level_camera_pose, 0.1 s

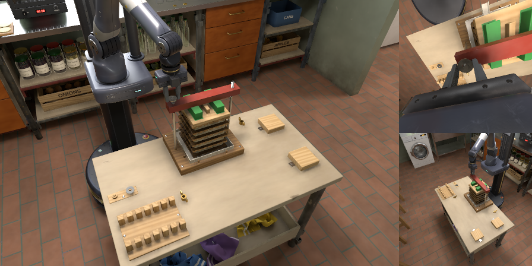R -96 712 926, -1 100 0, 91 1 42, 35. Base. Camera 1055, 1 70 71, 100 -1 0
R476678481499600500591501542035 B500500500

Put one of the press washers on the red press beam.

R476679481499600500591501542000
